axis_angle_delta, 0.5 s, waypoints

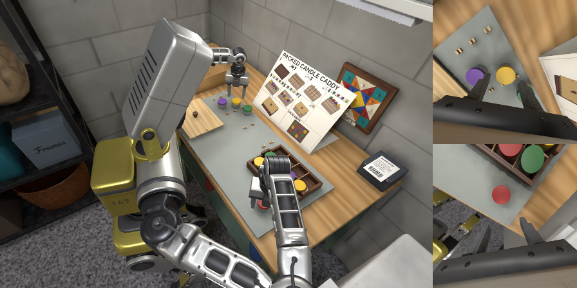R 347 -147 119, 0 0 -100, 89 -45 0, 62. L 441 482 86, 0 0 -100, 89 -45 0, 61. Base. Camera 117 -467 818, 15 65 -74, 97 -23 -1

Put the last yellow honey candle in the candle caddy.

right position: 0.0 0.0 0.0; rotation: 0.10 0.08 -0.99 0.1
left position: 0.2 0.0 -3.2; rotation: 0.89 -0.40 -0.21 0.2
base: 0.0 0.0 0.0
